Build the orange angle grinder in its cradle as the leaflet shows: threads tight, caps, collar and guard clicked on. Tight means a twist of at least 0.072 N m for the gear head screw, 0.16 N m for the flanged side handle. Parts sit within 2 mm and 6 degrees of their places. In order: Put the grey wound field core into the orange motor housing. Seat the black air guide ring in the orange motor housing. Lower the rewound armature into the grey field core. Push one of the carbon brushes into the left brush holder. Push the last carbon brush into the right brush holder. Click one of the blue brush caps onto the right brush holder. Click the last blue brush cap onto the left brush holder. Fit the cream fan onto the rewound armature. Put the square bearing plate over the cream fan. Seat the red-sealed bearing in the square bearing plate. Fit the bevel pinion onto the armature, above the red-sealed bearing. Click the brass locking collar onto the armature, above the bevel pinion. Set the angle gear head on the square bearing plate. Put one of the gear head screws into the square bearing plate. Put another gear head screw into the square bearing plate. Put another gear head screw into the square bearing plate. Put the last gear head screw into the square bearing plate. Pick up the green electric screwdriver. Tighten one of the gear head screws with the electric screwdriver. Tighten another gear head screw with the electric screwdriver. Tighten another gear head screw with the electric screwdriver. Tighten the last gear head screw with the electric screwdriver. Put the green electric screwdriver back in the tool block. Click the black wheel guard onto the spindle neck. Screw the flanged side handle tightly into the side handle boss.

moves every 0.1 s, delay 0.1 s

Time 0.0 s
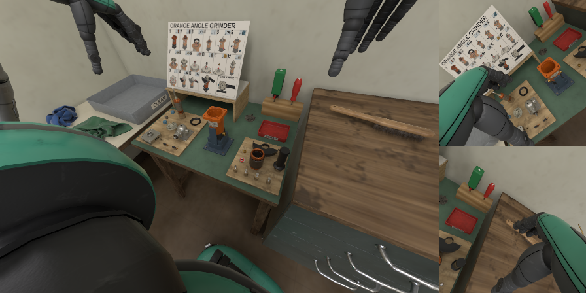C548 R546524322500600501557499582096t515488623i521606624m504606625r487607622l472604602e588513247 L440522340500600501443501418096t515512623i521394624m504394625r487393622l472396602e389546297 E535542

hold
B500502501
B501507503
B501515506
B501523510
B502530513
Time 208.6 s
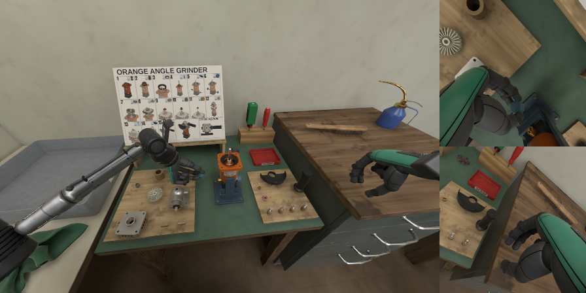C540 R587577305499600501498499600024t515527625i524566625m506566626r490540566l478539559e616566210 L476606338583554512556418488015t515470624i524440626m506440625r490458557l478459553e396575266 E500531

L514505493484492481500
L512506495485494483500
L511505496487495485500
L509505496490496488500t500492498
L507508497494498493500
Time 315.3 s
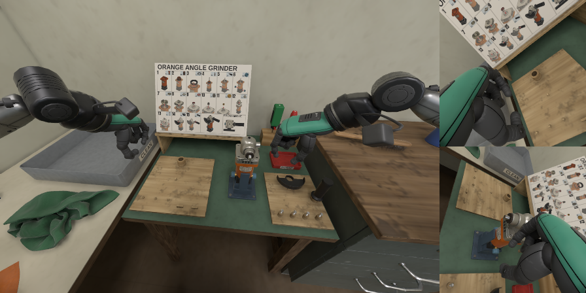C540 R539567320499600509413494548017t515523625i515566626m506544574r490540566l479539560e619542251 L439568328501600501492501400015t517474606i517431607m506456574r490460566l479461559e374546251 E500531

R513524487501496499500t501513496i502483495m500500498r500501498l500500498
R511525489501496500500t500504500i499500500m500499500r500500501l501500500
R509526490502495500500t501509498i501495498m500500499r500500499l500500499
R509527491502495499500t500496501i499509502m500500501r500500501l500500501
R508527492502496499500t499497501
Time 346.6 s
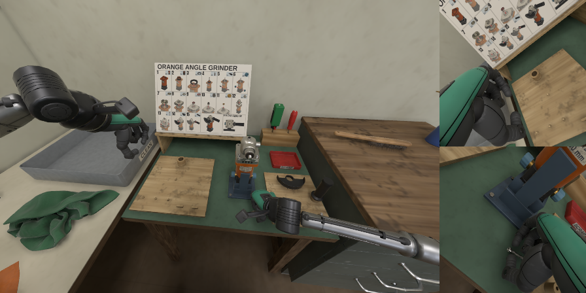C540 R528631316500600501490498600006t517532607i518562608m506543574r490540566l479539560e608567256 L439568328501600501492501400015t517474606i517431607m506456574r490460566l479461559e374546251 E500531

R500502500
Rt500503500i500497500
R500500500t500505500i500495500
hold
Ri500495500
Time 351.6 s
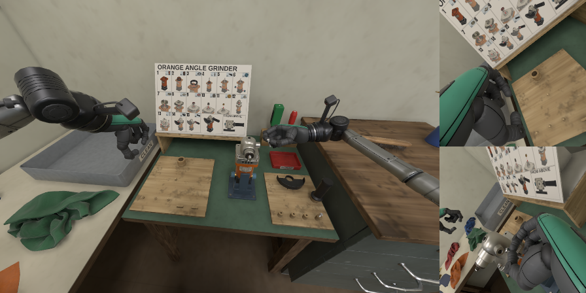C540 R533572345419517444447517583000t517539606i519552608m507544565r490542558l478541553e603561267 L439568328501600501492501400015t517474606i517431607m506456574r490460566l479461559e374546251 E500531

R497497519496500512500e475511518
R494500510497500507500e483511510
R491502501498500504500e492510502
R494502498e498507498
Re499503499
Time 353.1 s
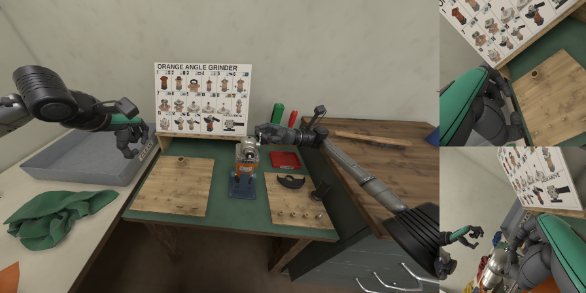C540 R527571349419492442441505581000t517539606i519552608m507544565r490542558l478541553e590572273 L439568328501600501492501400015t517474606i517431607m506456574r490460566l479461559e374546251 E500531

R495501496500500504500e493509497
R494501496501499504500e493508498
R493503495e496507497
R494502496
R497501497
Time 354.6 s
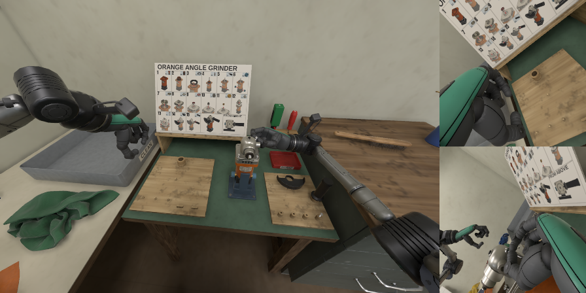C540 R523573346421487441440499580000t518538607i520552608m507544564r490542558l479541552e586578272 L439568328501600501492501400015t517474606i517431607m506456574r490460566l479461559e374546251 E500531

R500504500
R500503500
R500502500t501503499i500497498m500500501l500500501
R500502500t500502499i499498498m500500502r499500501l500499502
R500502499r499499502
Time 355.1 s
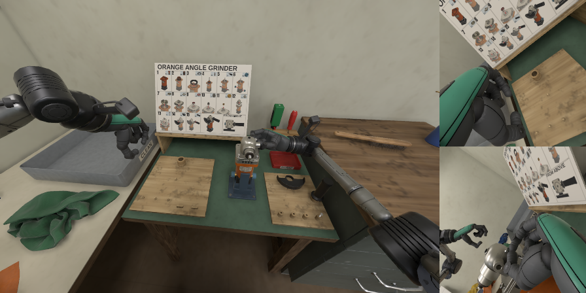C540 R523575346421487441440499580000t518538607i520552608m507544565r490542558l479541552e585578272 L439568328501600501492501400015t517474606i517431607m506456574r490460566l479461559e374546251 E500531

R500502499m500500502
R501501500l500500501
hold
hold
hold
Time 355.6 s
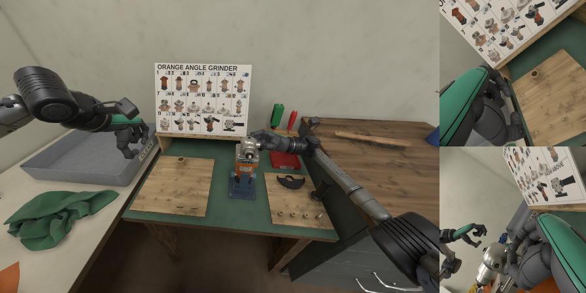C540 R523576346421487441440499580000t518538607i519552608m507544567r490541560l478540554e585578272 L439568328501600501492501400015t517474606i517431607m506456574r490460566l479461559e374546251 E500531

Rt500501499i500499499
Rt500501500i500499500
Rt500499500i500501500
Rt500498500i500502500
Rt500497500i500503500
Rt500495500i499505500m500500501r500500501
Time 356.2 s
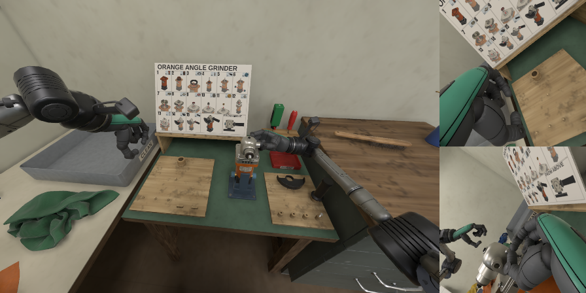C540 R523575346421487441440499580000t518537607i519553608m507544567r490541560l478540554e585578272 L439568328501600501492501400015t517474606i517431607m506456574r490460566l479461559e374546251 E500531

Rt500492501i499509500m500499503r500500502l500499502
Rm500499504r501498503l501498503
Rt500498500m500499504r501498503l501499504
Rt500501499m499500504r500499503
hold
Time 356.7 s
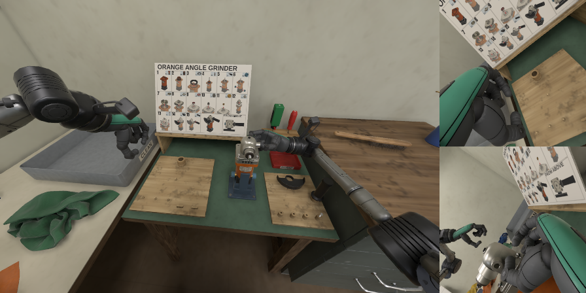C540 R523575346421487441440499580009t518529608i518563608m507543571r490539563l479539557e585578272 L439568328501600501492501400015t517474606i517431607m506456574r490460566l479461559e374546251 E500531

Rl500500501
Rr500501501
Rr500501501
hold
R502499502r500500501
R507499505
R510498507
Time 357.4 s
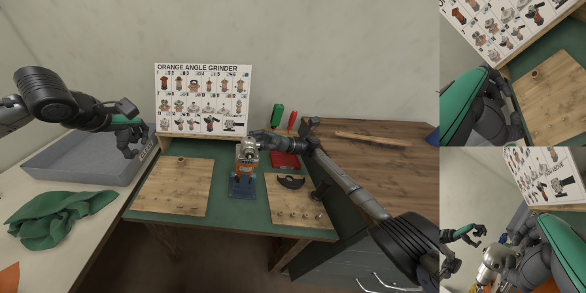C540 R524575347421487441440500580008t518531607i518563608m506543574r490540566l478539559e585578272 L439568328501600501492501400015t517474606i517431607m506456574r490460566l479461559e374546252 E500531

R511499507
R508499506
hold
hold
hold
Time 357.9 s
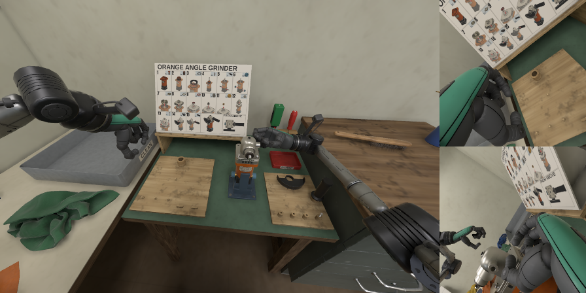C540 R528575350421487441440500580008t518531606i518563608m506543574r490540566l478539559e583575275 L439568328501600501492501400015t517474606i517431607m506456574r490460566l479461559e374546251 E500531

Rt500499501i499501502
R500499500500501501500t501493509i498509510
Rt501481516i497525516
R500500499500500500500t500469516i497533513
Rt499470508i500527505
R500500500t498478501i501514499
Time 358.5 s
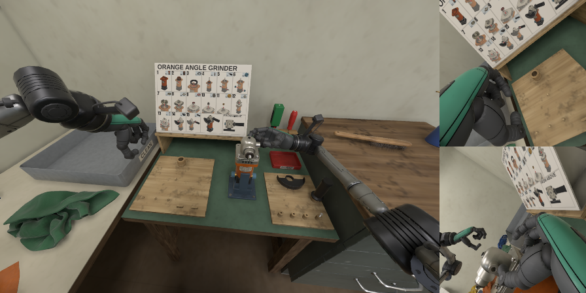C540 R528575350420487441441499580040t519511623i514590626m506543574r490540566l478539559e583576275 L439568328501600501492501400015t517474606i517431607m506456574r490460566l479461559e374546251 E500531

Rt497488498i501506498
hold
Ri500503499
hold
R503499497503500499500
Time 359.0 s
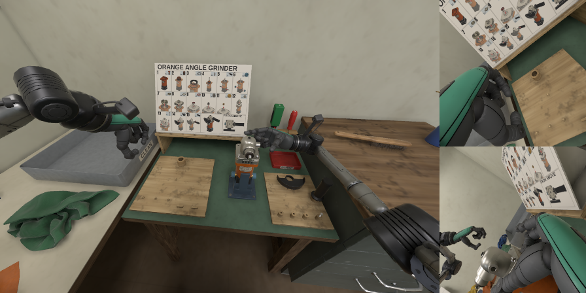C540 R528575350420487441441499580070t515488623i515603624m506543574r490540566l478539559e583576275 L439568328501600501492501400015t517474606i517431607m506456574r490460566l479461559e374546251 E500531

R509499493508501496500
R515500488513501493500t500505501i500494501
R519500485517500492500t500510501i500489501
R521502483518500491500t500513501i500489501
R521505483518500491500t500513500i500488500
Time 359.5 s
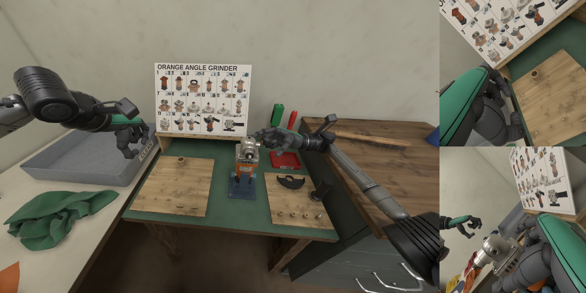C540 R535576345419507441441488580059t515496624i515596625m506543574r490540566l478539559e589575271 L439568328501600501491501400015t517474606i517431607m506456574r490460566l479461559e374546252 E500531

R521507483518499491500t500512500i500486500
R520508483519498491500t500512500i500487500e520494484
R520508482519498491500t500513500i500487500
R520509482518497491500t500511500i500488500
R519509483517496490500t500509500i500488500
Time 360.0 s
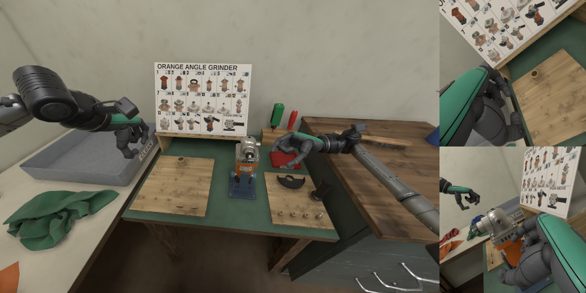C540 R546581335424540449436472572029t515516625i515576625m506543574r490540566l478539559e601573262 L439568328501600500492501400015t517474606i517431607m506456574r490460566l479461559e374546251 E500531

R519510483517496490500t500509500i500490500
R518510483518496490500t500509500i500495500
R518511483518495490500t500500499i500499500
R518511483517495489500t500504499i500494499m500500499r500500499l500500499
R518511482516495489500t500502500i500498500m500501500r500501500l501500500
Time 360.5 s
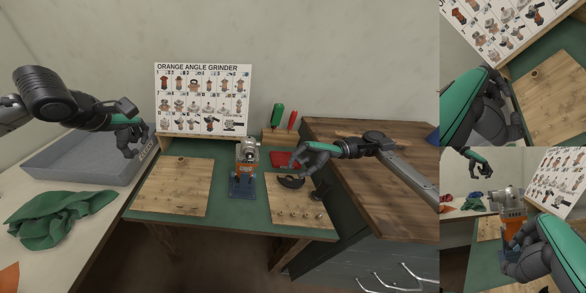C540 R557588327438569462425464556014t515525624i516566625m506543574r490540566l478539559e609570252 L439568328501600501491501400015t517474606i517431607m506456574r490460566l479461559e374546251 E500531

R518511482516494489500m500500501r500500501
R518512483515493489500t500499500i499500500m500500501r500500501
R518513483515493488500t500504499i500495499m500500499r500500499l500500499e514482480
R517514483515493488500t500502500i499500500m500501500r500500499l499500500
R517514483515493488500t500502500i500498500l499500500
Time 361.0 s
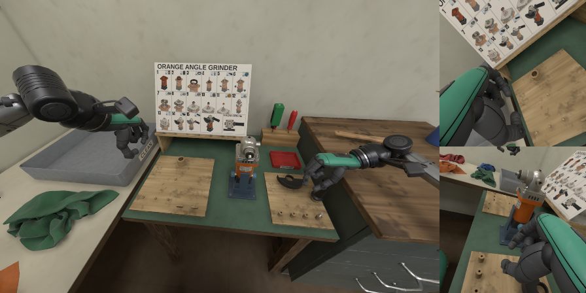C540 R567596318459589480413468536008t515529624i515561625m506543573r490540566l479539559e616563241 L439568328501600501491501400015t517474606i517431607m506456574r490460566l479461559e374546251 E500531

R517514483514493487500i500503501m500500501r500500501l500500501
R516515484514493487500i500502500
R515516484513492487500e511453486
R513517485512492487500
R510516488511493487500e501437503
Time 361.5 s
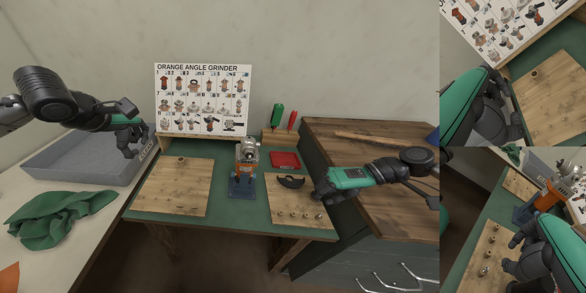C540 R578606310485599503402485515009t515530624i516563625m506544574r490540566l478539560e624538231 L439568328501600501492501400015t517474606i517431607m506456574r490460566l479461559e374546252 E500531

R507516491508495490500e498459505
R506515495505497495500e499488501
R503512498
R501506500
hold
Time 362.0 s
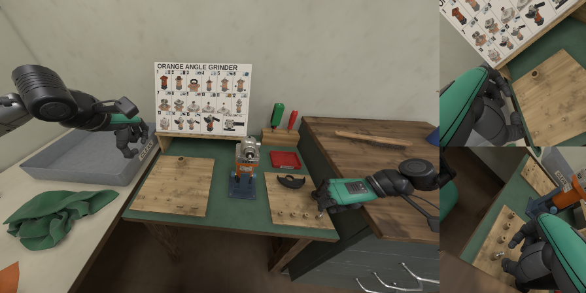C540 R580613308494599511401493509009t515530624i516564625m506544575r490540566l478539560e623529231 L439568328501600501491501400015t517474606i517431607m506456574r490460566l479461559e373546251 E500531

hold
hold
R498504499
R497508499500500499500
R497510499
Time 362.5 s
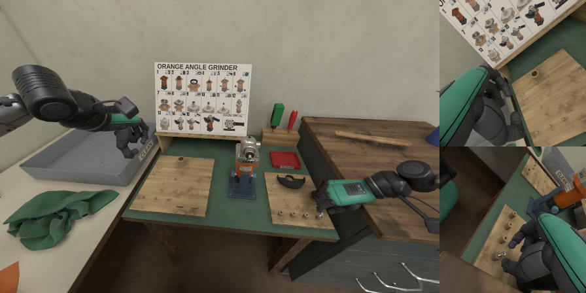C540 R580614308495599511401494509009t515530624i516564625m506544575r490540566l478539560e624530231 L439568328501600501492501400015t517474606i517431607m506456574r490460566l479461559e374546251 E500531

R499509500
R500506500
hold
hold
Rt500501500i500498500
Rt500504500i500496500
